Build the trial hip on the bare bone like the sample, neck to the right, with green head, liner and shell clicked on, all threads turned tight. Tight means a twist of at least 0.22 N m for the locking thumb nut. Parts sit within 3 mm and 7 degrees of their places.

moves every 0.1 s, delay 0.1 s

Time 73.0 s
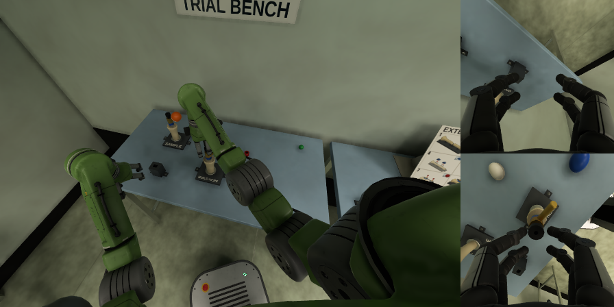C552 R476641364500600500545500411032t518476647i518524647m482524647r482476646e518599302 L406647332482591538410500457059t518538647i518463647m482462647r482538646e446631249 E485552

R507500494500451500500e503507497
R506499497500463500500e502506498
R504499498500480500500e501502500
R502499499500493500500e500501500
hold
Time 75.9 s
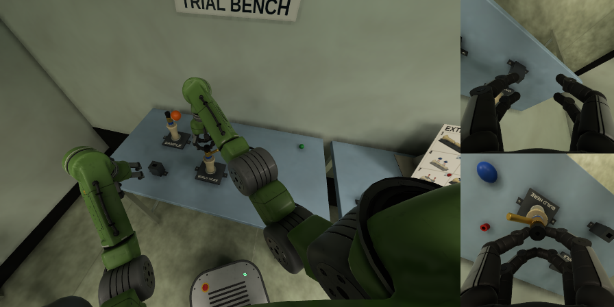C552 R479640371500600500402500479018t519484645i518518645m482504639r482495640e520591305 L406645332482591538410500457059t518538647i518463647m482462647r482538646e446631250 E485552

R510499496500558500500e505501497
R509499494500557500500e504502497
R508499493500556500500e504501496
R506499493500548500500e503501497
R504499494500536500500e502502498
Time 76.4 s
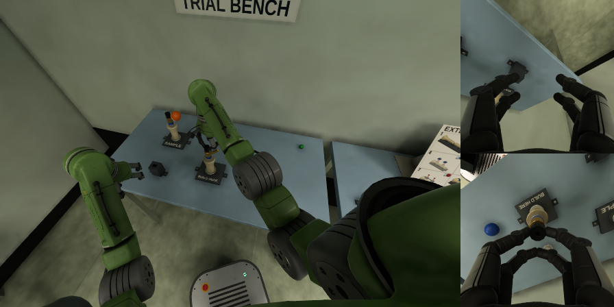C552 R483640369500600501431499573018t519484645i518518645m482504639r482495640e522593303 L406646332482591538410500457059t518538647i518463647m482462647r482538646e446631249 E485552

R502499496500520500500
hold
hold
hold
R501499499499498500500t499524488i500464481m500476485r500525484
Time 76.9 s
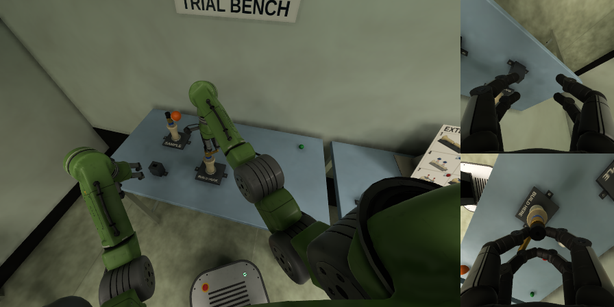C552 R484640368500600501460499591018t519484645i518518645m482504639r482495640e523593302 L406646332482591538410500457059t518538647i518463647m482462647r482538646e446631250 E485552

R501499500499495500500t499500500i500499500m500499500r500501500
R500498501500487501500t500499500i500501500m500501500r500499500
R499498502500476501500t501499500i500501500
R497499503500460500500t501499499i500501499m500500499r500500499
R494499504500447499500t500498500i500501500m500501500r500499500
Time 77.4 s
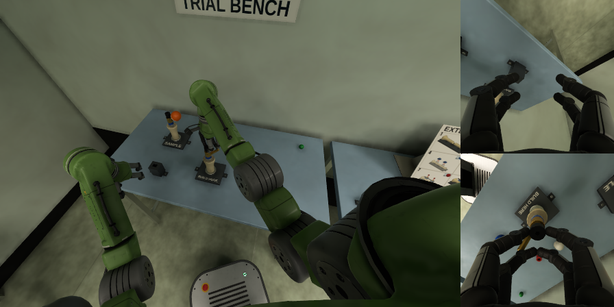C552 R484640369499600500443499582023t519481645i518521646m482506641r482493642e523594303 L406646332482591538410500457059t518538647i518463647m482462647r482538646e446631250 E485552

R493499504500441500500t500497500i500502500m500502500r500498500e492511509 Le500499501
R492499502500439500500t500498500
R492499500501439500500t500499500i500501500m500503501r500497501
R492499498501439500500i500501500m500510503r500491503
R492500495500439500500t499499501m500512505r500489504e494502500
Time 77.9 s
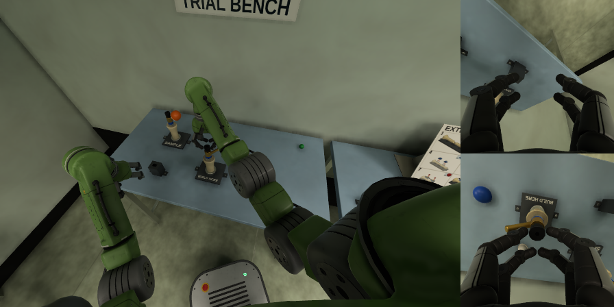C552 R480639371500600500400500493028t519479645i518523646m482508641r482490642e519597307 L406645332482591538410500457059t518538647i518463647m482462647r482538646e446630249 E485552

R493499494500439500500t499498501m500512504r500489503e495498499
R494498493500440500500m500508503r500493502e497499498
R496500491500439500500i500501500r500495501e498502497
R497499490501438500500m500503501e499501496
R500499490501439500500r500498501e501500493 Le500500501
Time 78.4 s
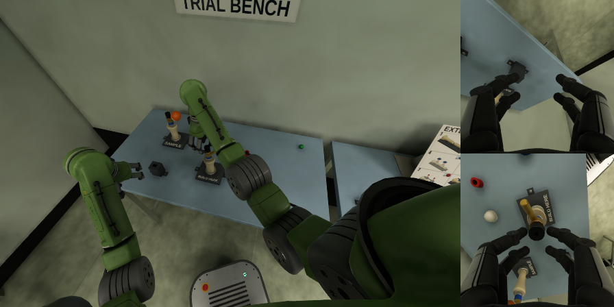C552 R476640368500600500460500408031t518477646i518523646m482522646r482478646e517599306 L406646332482591538410500457059t518538647i518463647m482462647r482538646e446630249 E485552

R502499490500439500500e502500494
R504500490500439499500e503499494 Le500501501
R506499491500439499500e504499493 Le499501501
R507499492500441500500e504504496
R507500494500451500500e503507498
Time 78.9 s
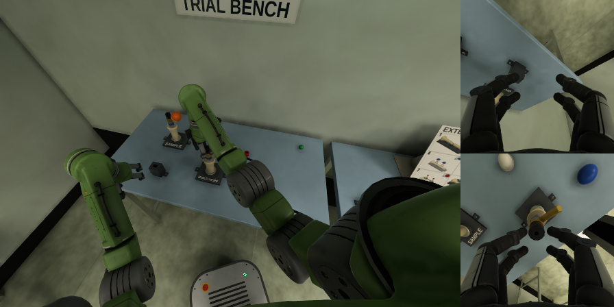C552 R476641363500600501564500423031t518477646i518524646m482524646r482476647e519600302 L406647332482591538410500457059t518538647i518463647m482462647r482538646e446631249 E485552

R506500496500464500500
R504499498500480500500
R502499499
hold
hold
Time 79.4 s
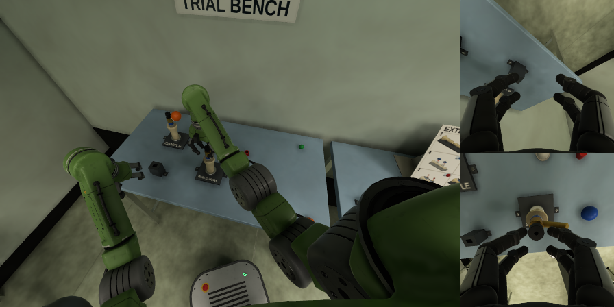C552 R479640362500600500595500468031t518477646i518524646m482524646r482476647e520602301 L406646332482591538410500457059t518538647i518463647m482462647r482538646e446631250 E485552

R500499499500505500500t500502500i500498500m500498500r500503500
R498499500500512500500t500507500i500492500m500492500r500509500
R496499501500526500500t500511500i500489500m500489500r500512500
R496499502500539500500t500504499i500494498m500493498r500507498
R496499504500549501500t500521490i500469484m500471485r500529484
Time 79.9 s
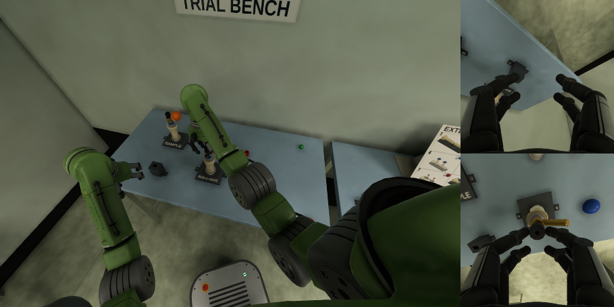C552 R477640362500600500587500451023t518481647i518520647m482518647r482482647e519600301 L406646332482591538410500457059t518538647i518463647m482462647r482538646e446631250 E485552

R496500506500555501500t500536476i500450462m500455464r500545463
R497499507500557500500t500543468i500445451m500454456r500546456
R499499507500558500500m500459462r500541462
R501498507501558500500t501543468i500444450m500458462r500542462e499491506
R503498507501557500500t501542469e499496506
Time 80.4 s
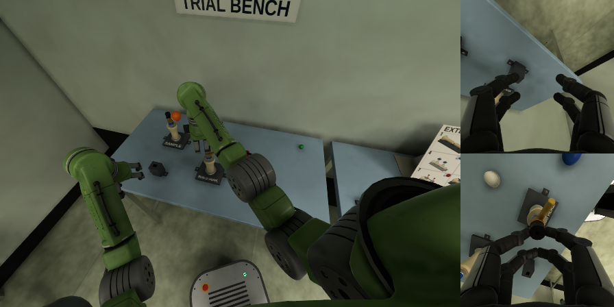C552 R475640366500600500509500400018t518484645i518518645m482505640r482496639e518593303 L406646332482591538410500457059t518538647i518463647m482462647r482538646e446631249 E485552

R505498506500557500500t501542470e500497507
R506498506500558501500e501498506
R507498505500558501500e502499505
R508498503500558500500e502500503
R509498501500558500500e503499502
